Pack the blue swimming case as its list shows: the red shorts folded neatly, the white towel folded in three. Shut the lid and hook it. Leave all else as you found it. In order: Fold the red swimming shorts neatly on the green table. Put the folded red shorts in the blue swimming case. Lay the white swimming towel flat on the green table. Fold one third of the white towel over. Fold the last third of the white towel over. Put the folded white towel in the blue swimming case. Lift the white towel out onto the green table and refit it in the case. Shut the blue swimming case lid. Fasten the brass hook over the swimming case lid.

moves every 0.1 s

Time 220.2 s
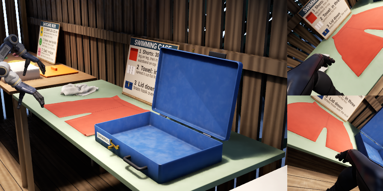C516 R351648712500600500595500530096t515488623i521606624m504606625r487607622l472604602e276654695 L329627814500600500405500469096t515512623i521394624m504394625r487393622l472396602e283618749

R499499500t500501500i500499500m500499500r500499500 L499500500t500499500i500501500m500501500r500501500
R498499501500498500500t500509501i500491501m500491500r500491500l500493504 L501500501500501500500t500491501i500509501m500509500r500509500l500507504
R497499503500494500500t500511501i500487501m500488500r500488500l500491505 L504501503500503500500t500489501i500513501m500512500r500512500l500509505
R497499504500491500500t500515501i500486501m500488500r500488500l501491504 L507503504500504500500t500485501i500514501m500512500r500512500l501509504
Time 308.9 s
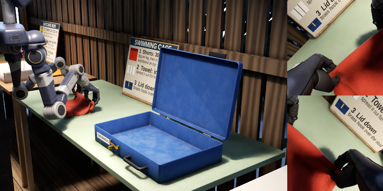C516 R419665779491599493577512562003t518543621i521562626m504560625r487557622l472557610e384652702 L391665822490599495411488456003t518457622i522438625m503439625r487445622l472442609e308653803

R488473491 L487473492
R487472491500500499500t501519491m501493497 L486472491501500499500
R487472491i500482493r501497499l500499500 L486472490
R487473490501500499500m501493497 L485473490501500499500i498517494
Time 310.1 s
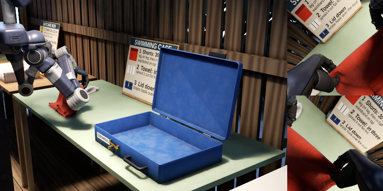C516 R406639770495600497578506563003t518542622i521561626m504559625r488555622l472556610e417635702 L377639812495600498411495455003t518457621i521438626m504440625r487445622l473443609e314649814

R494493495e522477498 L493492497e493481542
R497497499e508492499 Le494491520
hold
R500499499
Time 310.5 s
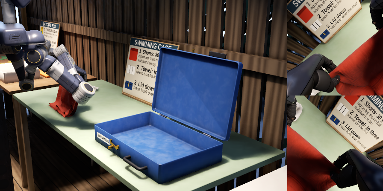C516 R405637769496600497578505562003t518542622i521561626m504559625r488555622l472556610e423629701 L376637812495600498411495455003t518457621i521438626m504440625r487445622l473443609e312644824

hold
hold
hold
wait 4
R499499499
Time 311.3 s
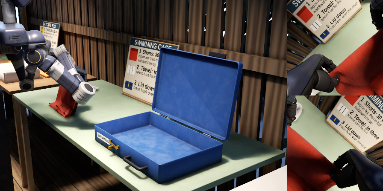C516 R405637769496600497578506562003t518542622i521561626m504559625r488555622l472556610e423629702 L376637812495600498411495455003t518457621i521438626m504440625r487445622l473443609e312644824

R499495499e501495499 L499495499e499495501
R499489499e501489499 L499489499e499489501
R499483499e500483499 L499483500e499484500
R499478499e500480501 L499478500e501479501
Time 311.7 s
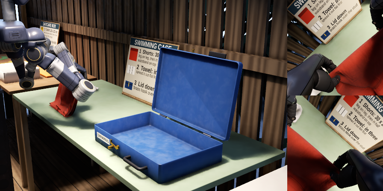C516 R405633769496600497578506562003t518542622i521561626m504559625r488555622l472556610e423625702 L376633812495600498411495455003t518457621i521438626m504440625r487445622l473443609e312640825

R499473499e502477503 L499473499e505476504
R500473499e502476504 L499473499e505475505
R500476499t501520491e503476502 L499475500e502476505
R499478499e502478500 L499478500e500478502
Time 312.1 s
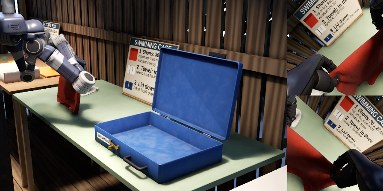C516 R405621769496600497578506562003t518542622i521561626m504559625r488555622l472556610e424614703 L376621812495600498411495455003t518457621i521438626m504440625r487445622l473443609e314629827

R499479499i499481493e500479500 L499479500e500480500
R499480499l500499500e498482499 L499480499e499481497
R499479499e499480500 L499479499e500480499
R499478499m500492497e500479500 L499478499e500479500
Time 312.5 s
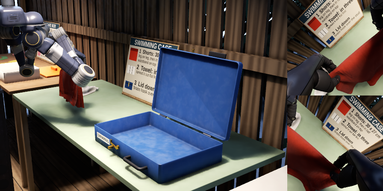C516 R405612769496600497578506562003t518542622i520561626m504559625r488555622l472555610e423605703 L376612812495600498411495455003t518457621i521438626m504440625r487445622l473443609e314620826

R499478499e501478500 L499477500e500478501
R499478499t501521491e501478500 L499478500e500479501
R499479499r500497499e500480500 L498479499e499480500
R499479499t501521490e499480499 L498480499e499480499
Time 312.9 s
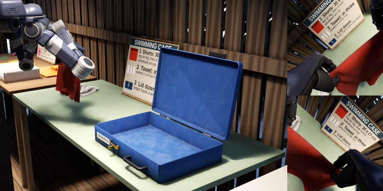C516 R405603769496600497578506562003t518542622i520561626m503558625r487555622l472555610e423595703 L376603812495600498411495455003t518457621i521438626m504440625r487445622l473443609e313610826

R499479499t501522490i500480493l500499500e500480499 L499479499e499480500
R499481499e499480497 L499481500e497481498
R499486499e498483494 L499486500e493485495
R499493499m501491496r500497500e498491496 L499492499e495492496
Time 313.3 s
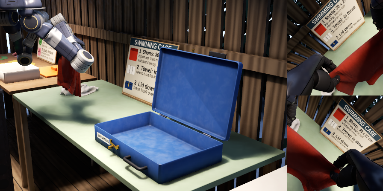C516 R405595769496600497578506562003t518542623i521561627m503559625r487554622l472554610e423587702 L376595812495600498411494455003t518457621i521438626m504440625r487445622l473443609e312602825

Ri499480492 L499497499e499498499
Le501500502
Rl500499500
Rt500523489
